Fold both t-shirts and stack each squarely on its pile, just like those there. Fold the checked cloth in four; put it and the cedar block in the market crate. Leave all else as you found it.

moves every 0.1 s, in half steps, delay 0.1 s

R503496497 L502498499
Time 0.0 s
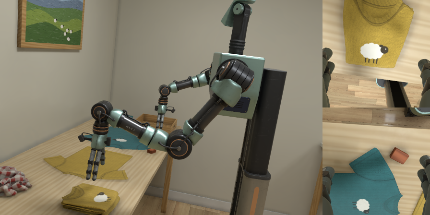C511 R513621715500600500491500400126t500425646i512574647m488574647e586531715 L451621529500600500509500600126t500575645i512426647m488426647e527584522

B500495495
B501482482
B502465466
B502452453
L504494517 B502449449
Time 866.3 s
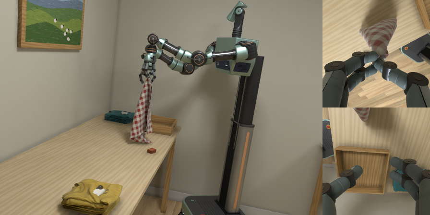C511 R482562795498600500400498508041t500470645i512529647m488528647e553531822 L485546742499600499572501569000t500505642i512494644m488495644e563508743

hold
hold
hold
hold
hold
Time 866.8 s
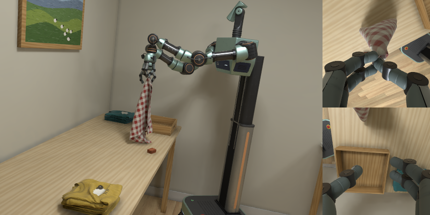C511 R482562795498600500400498508041t500470645i512529647m488528647e553531822 L485546742499600499572501569000t500505642i512494644m488495644e563508743

hold
hold
hold
hold
hold
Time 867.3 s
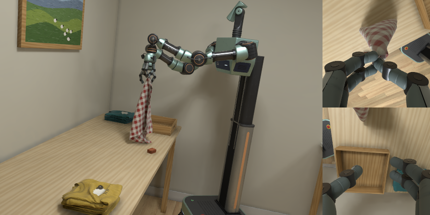C511 R482562795498600500400498508041t500470645i512529647m488528647e553531822 L485546742499600499572501569000t500505642i512494644m488495644e563508743

hold
hold
hold
hold
hold
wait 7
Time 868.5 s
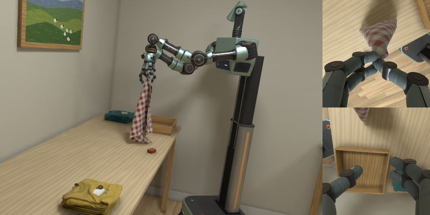C511 R482562795498600500400498508041t500470645i512529647m488528647e553530822 L485546742499600499572501569000t500505642i512494644m488495644e563508743

hold
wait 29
R510500502497500503500
R518500503491502505500
R528502506485502507500
R535504508482502510500
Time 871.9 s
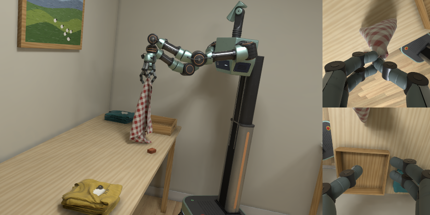C511 R483562795497600497400497508041t500470645i512529647m488528647e555533822 L485546742499600499572501569000t500505642i512494644m488495644e563508743

R544508510478504510500
R552506510473504511500
R554506510472504513500
R556508511472504513500
R553508511472504513500
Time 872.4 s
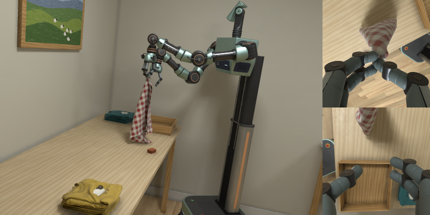C511 R495564797485596475402488513041t500470645i512529647m488528647e572551829 L485546742499600499572501569000t500505642i512494644m488495644e563508743

R553508511470504511500
R552508510470504511500
R553510508470504514500
R553510508470504514500
R554510510472504513500
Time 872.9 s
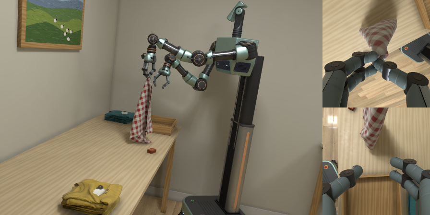C511 R508566799472583452404481521041t500470645i512529647m488528647e591563842 L485546742499600499572501569000t500505642i512494644m488495644e563508743

R553508508472504513500
R550508508472504513500
R548508508473504511500
R542508507476502509500
R532504505482502507500
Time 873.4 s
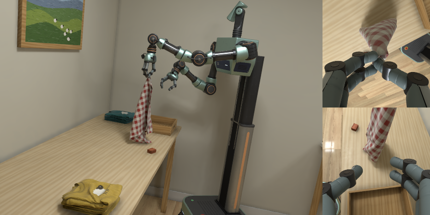C511 R520568801462566435408476530041t500470645i512529647m488529647e612567859 L485545742499600499572501569000t500505642i512494644m488495644e563507743

R521502504488502504500
hold
R504500499498500501500
hold
hold
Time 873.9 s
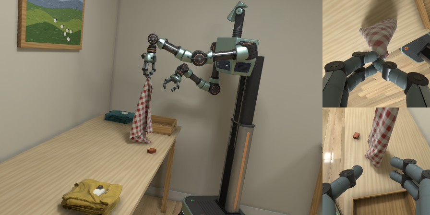C511 R523569802460560431409476533041t500470645i512529647m488529647e617567863 L485545742499600499572501569000t500505642i512494644m488495644e563507743

hold
hold
hold
R503500497
hold
hold
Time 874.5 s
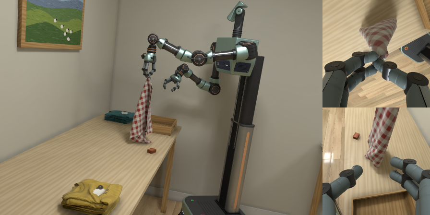C511 R523569801460560431409476533041t500470645i512529647m488529647e617567863 L485546742499600499572501569000t500505642i512494644m488495644e563507743

hold
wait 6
R503506500e497508500 L504506499e499502498
R503520500e497522500 L504520499e499516498
R503536500e497536500 L504536499e499532498
R502548499e502542499 L504548499e499540498
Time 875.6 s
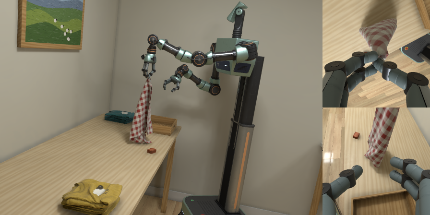C511 R523572801460560431409476533041t500470645i512529647m488529647e617570863 L485549742499600499572501569000t500505642i512494644m488495644e563511743

R502550499e502542499 L504548499e499540498
R504548499e502542499 L504546499e499540498
R504542499e499544498 L504542499e499538498
R503538500e497544500 L504538499e499536498
R503538500e494544499 L504538499e499536498
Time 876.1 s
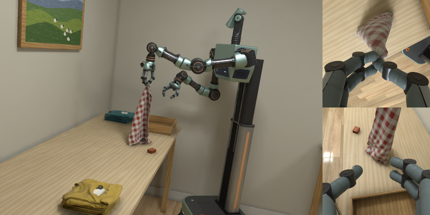C511 R523584801460560431409476533041t500470645i512529647m488529647e618579863 L485560742499600499572501569000t500505642i512494644m488495644e563521743

R503540500e497544500 L504540499e499536498
R502540499e496544498 L503540500e499538498
R502540499e496544498 L503538500e499536498
R502538499e496544498 L504536499e499536498
R503532500e494544499 L506532501e499534498
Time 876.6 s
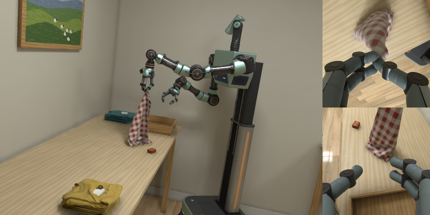C511 R523596801460560431409476533041t500470645i512529647m488529647e618593863 L485572742499600499572501569000t500505642i512494644m488495644e563534743

R503516500e492532499 L504516499e496520498
hold
L504498499
hold
hold
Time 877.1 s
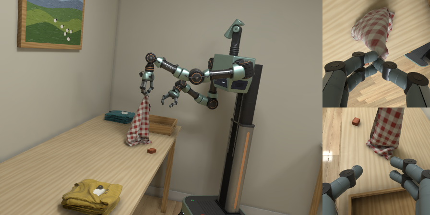C511 R523599801460560431409476533041t500470645i512529647m488529647e617597863 L485575742499600499572501569000t500505642i512494644m488495644e563537743

hold
hold
L503498500 B500501499
B500505496
B501513492
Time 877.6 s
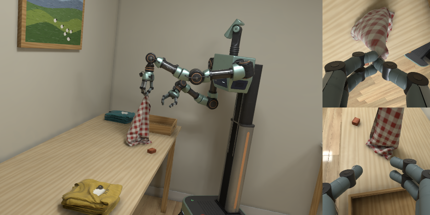C511 R523599802459560431409476533041t500470645i512529647m488529647e617597862 L485575742499600499572501569000t500505642i512494644m488495644e563537742

B502521487
B503529481
B504535476
B505542472
B506549468
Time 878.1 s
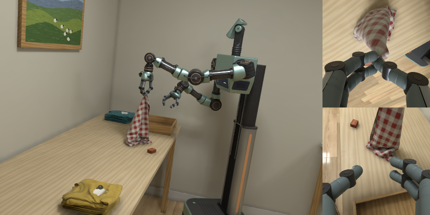C511 R526599794454560434411476540041t500470645i512529647m488529647e623597848 L483575738499600499577501564000t500505642i512494644m488495644e561537733

B506554464
B507559461
B508565457
B509569454
B509571453
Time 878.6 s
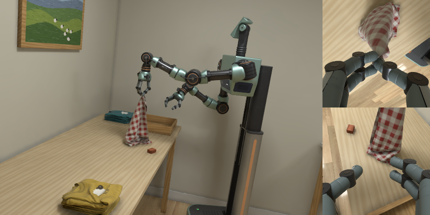C511 R529599780445560441418476552041t500470645i512529647m488529647e633597819 L478575731499600499586502552000t500505642i512494644m488495644e554537714

B509572452
B509574450
B510575450
B510575450
B510574451
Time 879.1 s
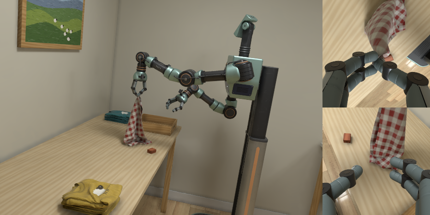C511 R529599764437560451427476564041t500470645i512529647m488529647e638597790 L472575723499600500593501538000t500505642i512495644m488495644e545537697

B509573452
B508568455
B508565456
B508561459
B507557462
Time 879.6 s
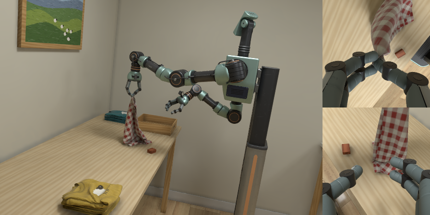C511 R527599747429560462439476576041t500470645i512529647m488529647e639597754 L463575716499600500598501522000t500505642i512495644m488495644e532537678

B506549467
B505545470
B504538474
B503531479
B502522485
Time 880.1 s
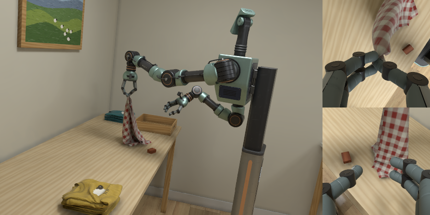C511 R524599736426560471448476582041t500470645i512529647m488529647e636597727 L457575713499600500599501510000t500505642i512495644m488495644e519537666

B501516490
B501508495
hold
hold
hold
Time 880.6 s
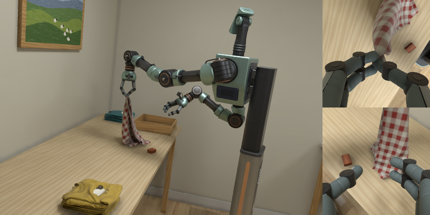C511 R523599734425560472450476583041t500470645i512529647m488529647e635597723 L456575713499600500600501508000t500505642i512495644m488495644e517537664

hold
hold
hold
hold
hold
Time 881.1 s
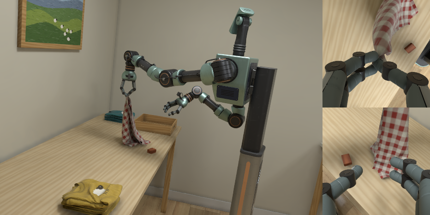C511 R523599734425560472450476583041t500470645i512529647m488529647e635597723 L456575713499600500600501508000t500505642i512495644m488495644e517537664

hold
hold
hold
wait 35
R502504499e496508501 L503504497e497502500
R502518499e496520501 L503518497e497516500
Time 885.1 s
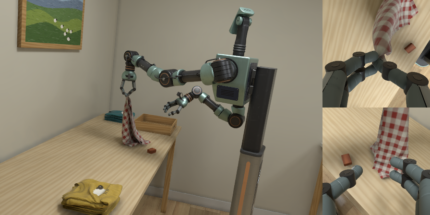C511 R523599734425560472450476583041t500470645i512529647m488529647e635597723 L456575713499600500600501508000t500505642i512495644m488495644e517537664

R502536499e497536500 L503536497e499532498
R502548499e500542497 L503548497e499542498
R502552499e500544497 L503550497e499544498
R502548499e499544498 L502546499e499542498
R503542497e497544500 L502542496e497540500
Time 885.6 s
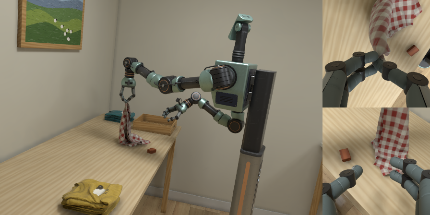C511 R523612735425560472450476583041t500470645i512529647m488529647e635607722 L456588713499600500600501508000t500505642i512495644m488495644e517549664

R503540497e497544500 L502540496e497538500
R503540497e496544501 L502540496e497538500
R500536497e494544502 L503534497e497536500
R500526497e491542505 L503526497e497530500
hold
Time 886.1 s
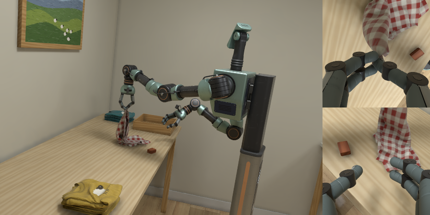C511 R523621734425560472450476583041t500470645i512529647m488529647e635616722 L456597713499600500600501508000t500505642i512495644m488495644e517558664

R502500499
hold
hold
hold
hold
hold
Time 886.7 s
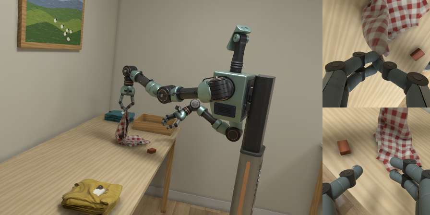C511 R523622734425560472450476583041t500470645i512529647m488529647e635619723 L456598713499600500600501508000t500505642i512495644m488495644e517560664

R502498499
B500503498
B500510493
B500520486
B500530478
B500540471
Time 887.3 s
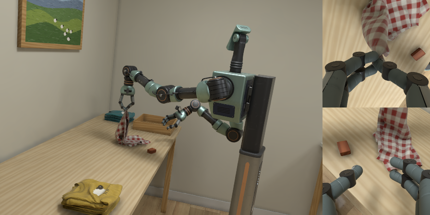C511 R524622732424560474453476585041t500470645i512529647m488529647e634619715 L456598713498600500600502505000t500505642i512495644m488495644e514560661

B500548465
B500556460
B501561456
B501566452
B502571448
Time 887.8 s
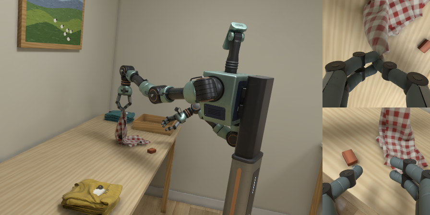C511 R522622719421560486466476591041t500470645i512529647m488529647e628619687 L451598710499600500599502490000t500504642i512495644m488495644e502560651

B502572448
B502571449
B501570449
B501569449
B501564453
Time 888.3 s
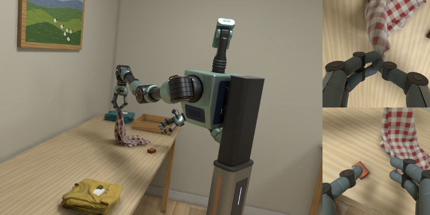C511 R516622703420560501483476596041t500470645i512529647m488529647e616619652 L445598707499600501596501472000t500504642i512495644m488495644e485560640

B501559457
B501552463
B501544468
B500534475
B500525482
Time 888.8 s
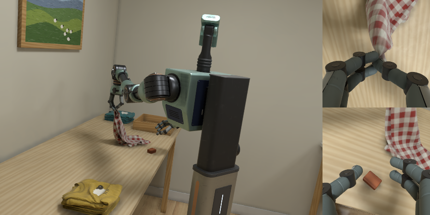C511 R510622693421560511496476597041t500470645i512529647m488529647e603619630 L440598706499600501591501460000t500504642i512495644m488495644e471560635

B499515489
hold
hold
hold
hold
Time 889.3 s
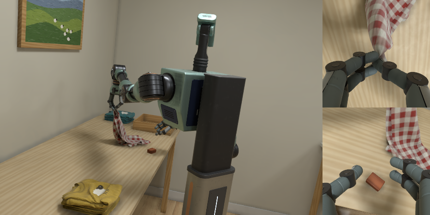C511 R510622692421560513498476597041t500470645i512529647m488529647e601619626 L441598706499600501591501458000t500504642i512495644m488495644e469560634

hold
hold
hold
hold
hold
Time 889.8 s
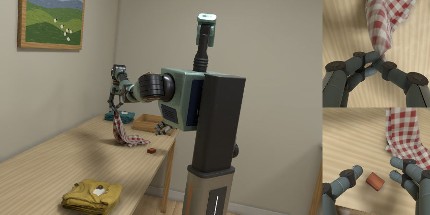C511 R510622692421560513498476597041t500470645i512529647m488529647e601619626 L441598706499600501591501458000t500504642i512495644m488495644e469560634

hold
hold
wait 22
R498498501502498499500
R498498504503496497500
R495500507503494495500 L500500497
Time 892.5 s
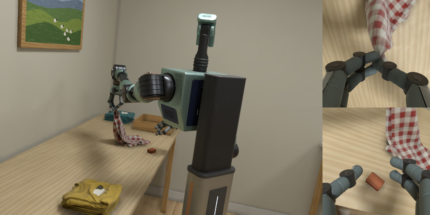C511 R510622692421560513497476597041t500470645i512529647m488529647e600619627 L441598706499600501591501458000t500504642i512495644m488495644e469560634

R493500511505492493500t500499500m500501500 L500502497
R490500513506490492500 L500502497
R490500516508490491500t500499500i500501500 L500504497
R488502520510488490500m500501500 L502504496
R486502521510484487500t500499500 L501504494
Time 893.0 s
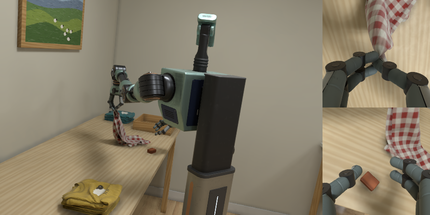C511 R508622696424565510487471595043t500469645i512529647m488529647e594619634 L441599706499600501591501458000t500504642i512495644m488495644e469560634

R486504524510482487500 L502504496
R485504525511482486500t500499500i500501500m500501500 L500504497
R485506525511482486500 L500504497
R485506523511482486500 L502504496
R486506524511484486500 L502506496
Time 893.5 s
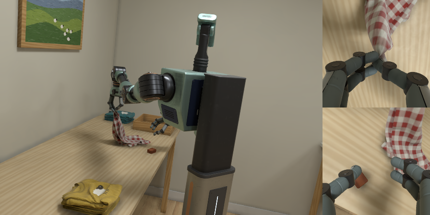C511 R504624703432573505468465588045t500468645i512530647m488530647e584618643 L441601706499600501591501458000t500504642i512495644m488495644e470561633

R485506525510484487500 L502506496
R485508525510484487500 L500506497
R486508524510484487500 L500506497
R486508521511484488500 L500506497
R486510521511484488500 L502506496
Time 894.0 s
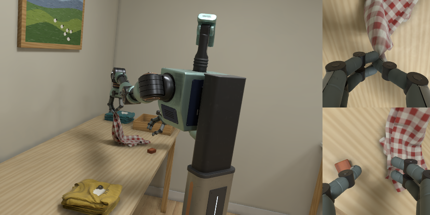C511 R500627709441580502452462579045t500468645i512530647m488530647e575615650 L441603706499600501591501458000t500504642i512495644m488495644e470562633

R485512523511484486500 L502506496
R485512523511484486500 L502506496
R485514523511484486500 L501506494
R486514524513482487500 L501506494
R485514523513482487500 L502504496
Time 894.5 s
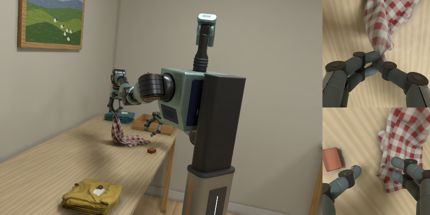C511 R496631716451587502436462567045t500468645i512530647m488530647e567611655 L441605706499600501591501458000t500504642i512495644m488495644e470564633

R485516523513480484500 L500504497
R483518524515478483500 L502506496
R483520527516478482500 L500506497
R480524532516478482500 L502508496
R478526536516478482500 L502506496
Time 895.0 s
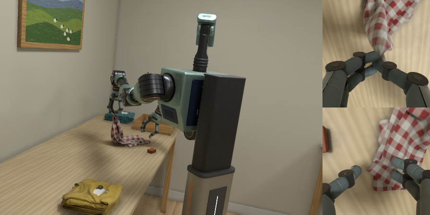C511 R492636723463593504420466548045t500468645i512530647m488530647e558605659 L441607706499600501591501458000t500504642i512495644m488495644e470564633

R479530535513480484500 L502508496
R483530529510484487500 L502506499
R490528519508490491500 L502506496
R493526511506494495500 L502504496
R498524501 L502504496
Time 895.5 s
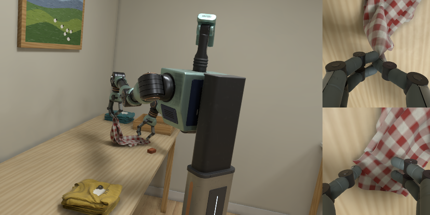C511 R488644731473596508410472534045t500468645i512530647m488530647e553600664 L440609706499600501591501458000t500504642i512495644m488495644e470565632

R500520500 L502502496
R502516499 L502500496
R502512499 L502500496
hold
hold
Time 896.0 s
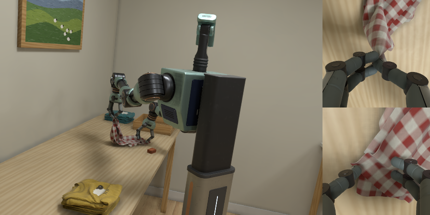C511 R488650731474596509409473532045t500468645i512530647m488530647e553600664 L441610706499600501591501458000t500504642i512495644m488495644e470565632

hold
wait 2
R500500497
R500504497500498500500
R500506497
R499506498
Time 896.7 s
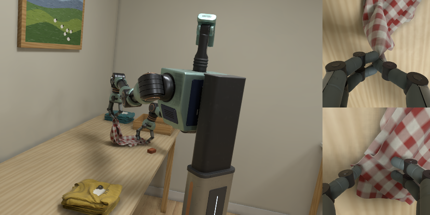C511 R488651731474596509409472532045t500468645i512530647m488530647e553600664 L441610706499600501591501458000t500504642i512495644m488495644e470565632

R499506498502500499500
R499504498
R500502497
hold
hold
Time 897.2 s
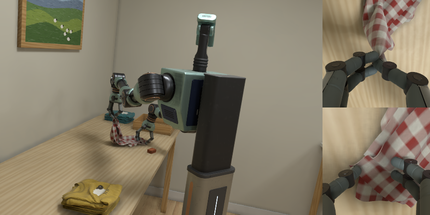C511 R487652731474596509409473532045t500468645i512530647m488530647e553599664 L441610706499600501591501458000t500504642i512495644m488495644e470565632

hold
R500500500
R499502498
R499502498
R500504497
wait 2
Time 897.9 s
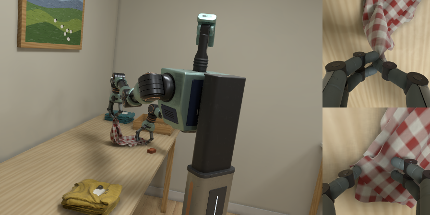C511 R487653732475596509409473532045t500469645i512530647m488530647e552599664 L441610706499600501591501458000t500504642i512495644m488495644e470565632

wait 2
R505504496
R509504495t500499501
R513504494
R518504493t500497501 L500498497
R521506494t500495501
